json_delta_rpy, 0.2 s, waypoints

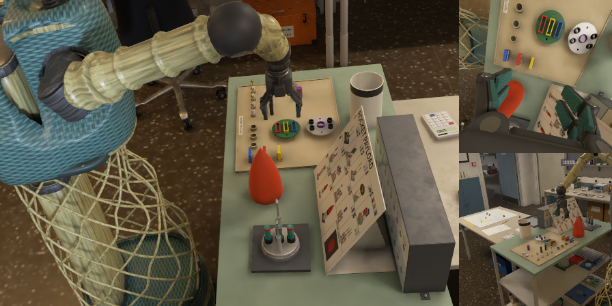R 644 -76 222, 0 -1 -100, 98 -18 0, 90. Base. Camera 419 -1478 1349, 2 74 -67, 98 -14 -13

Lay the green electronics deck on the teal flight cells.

{"arm": {"position": {"x": 13.7, "y": 51.5, "z": -20.2}, "rotation": {"roll": 0.4, "pitch": -0.3, "yaw": 0.2}}, "base": {"forward": 0.0, "left": 0.1, "turn_left": 0.0}}
